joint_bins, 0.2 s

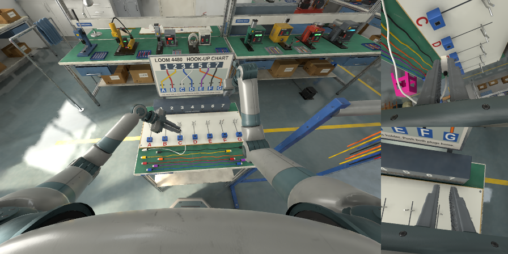R joints 39 7 -8 96 10 -103 6, 759 -231 1062, 50 3 -87, 6 -100 0, 19. L joints 28 30 -36 98 75 -74 115, 569 76 941, 4 -71 -70, 98 -11 16, 13. Torso joints 879. Base. Head 0 54. Camera 129 1 1594, 58 0 -82, 0 -100 0

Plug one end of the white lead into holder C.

128 128 128 128 128 128 128 38 124 125 129 114 128 132 137 0 128 128 128 128 128 128
